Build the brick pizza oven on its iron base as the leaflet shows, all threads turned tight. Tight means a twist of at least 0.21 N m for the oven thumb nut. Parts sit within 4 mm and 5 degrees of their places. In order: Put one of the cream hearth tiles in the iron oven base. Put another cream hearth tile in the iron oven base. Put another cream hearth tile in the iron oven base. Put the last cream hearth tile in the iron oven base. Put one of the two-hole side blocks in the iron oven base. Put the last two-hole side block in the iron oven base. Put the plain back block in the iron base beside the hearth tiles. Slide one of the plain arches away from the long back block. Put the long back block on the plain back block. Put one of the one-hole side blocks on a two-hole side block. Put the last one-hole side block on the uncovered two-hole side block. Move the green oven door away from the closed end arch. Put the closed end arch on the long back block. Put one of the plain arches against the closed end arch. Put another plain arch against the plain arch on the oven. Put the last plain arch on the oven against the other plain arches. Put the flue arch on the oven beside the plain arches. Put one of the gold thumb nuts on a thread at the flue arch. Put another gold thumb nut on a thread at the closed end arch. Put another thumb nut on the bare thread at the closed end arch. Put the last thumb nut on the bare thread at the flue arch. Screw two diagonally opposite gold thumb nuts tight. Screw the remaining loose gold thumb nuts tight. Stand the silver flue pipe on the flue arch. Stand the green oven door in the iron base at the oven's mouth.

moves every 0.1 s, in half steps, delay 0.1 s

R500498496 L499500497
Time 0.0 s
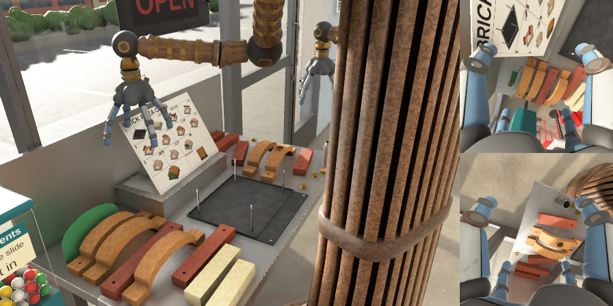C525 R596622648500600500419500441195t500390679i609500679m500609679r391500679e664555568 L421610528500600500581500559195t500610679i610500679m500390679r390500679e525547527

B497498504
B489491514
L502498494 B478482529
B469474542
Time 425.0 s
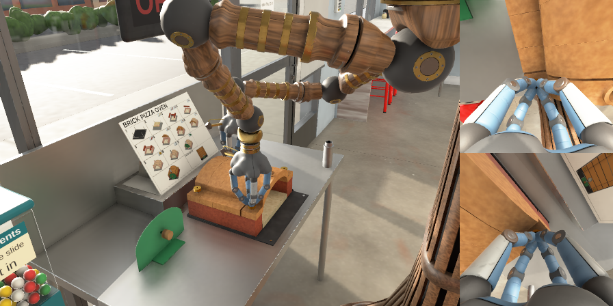C525 R500662588500600500539500592003t500487678i510497677m503510677r492500677e603602607 L511662501500600499488501599006t500513680i513500679m500487679r488500679e481515438

Ri489503493
Rt500505497i494503497m497493496r505500497
R503498499500498500500t500501499i499504500m496498499r500499500
R503498499500488500500m496498499
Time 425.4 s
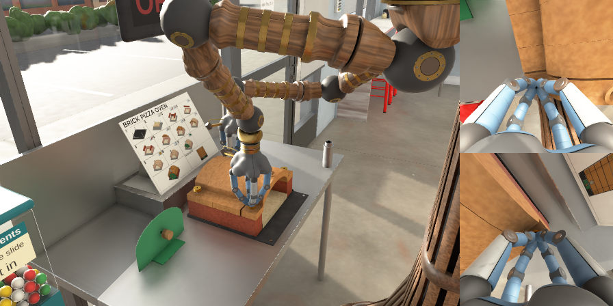C525 R500662588500600500539500592005t500486678i511497677m503510678r491500677e602602606 L511662500500600499488501599006t500513680i513500679m500487679r488500679e481515438

R501500498500470500500i499503499 L503498499
R501500498500440500500m498497498
R503500499500414500500e493466521
R503500499500404500500i498502499
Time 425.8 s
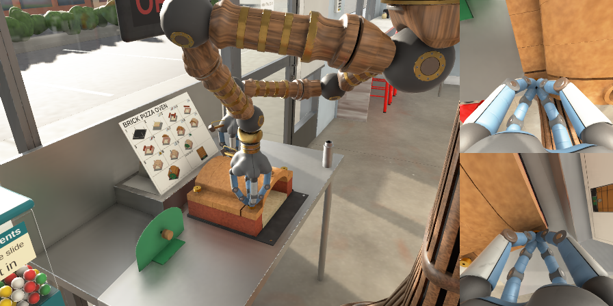C525 R500662587500600500505500600007t500485678i512499678m501512678r490499678e602600608 L511662500500600499488501599006t500513680i513500679m500487679r488500679e481515438

R503498499499402502500e492462523
R503498499499402502500
R502498501500402500500r502500499
R503498499500402500500e487464516
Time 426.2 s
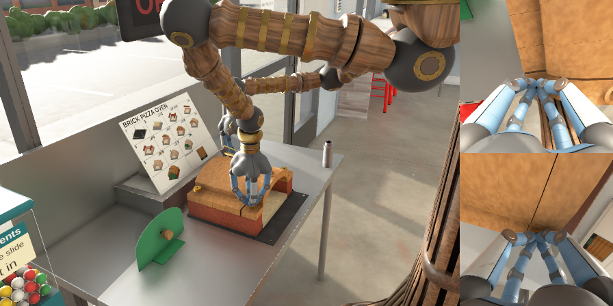C525 R500663587499600500435500576007t500485678i512499678m501512678r490499678e602592613 L511662500500600499488501599006t500513680i513500679m500487679r488500679e481515438

R501498498500402500500
R503498499500402500500
R503498499500402500500e487468510
R500498500500402500500
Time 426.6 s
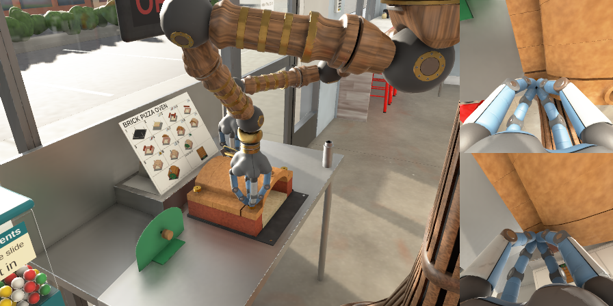C525 R500663588499600500400499501007t500486678i512499678m501512678r490499678e600583618 L511662500500600499488501599006t500513680i513500679m500487679r488500679e481515438

R501498498500402500500
R503498497500404500500e486470507
R503498499500406500500
R501498498500406500500
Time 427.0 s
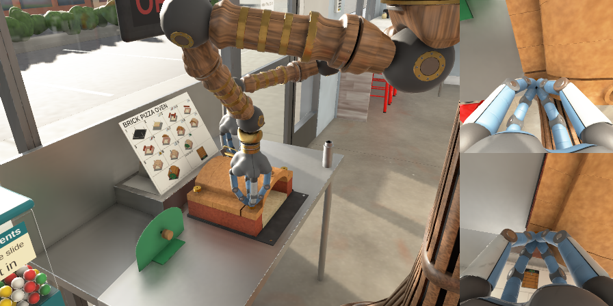C525 R500662587500600500420500440007t500486678i512499678m501512678r490499678e599578620 L511662500500600499488501599006t500513680i513500679m500487679r488500679e481515438

R503498499500406500500e488474503
R503498499500406500500
R502498501502406501500
R501498498500406500500e489482500
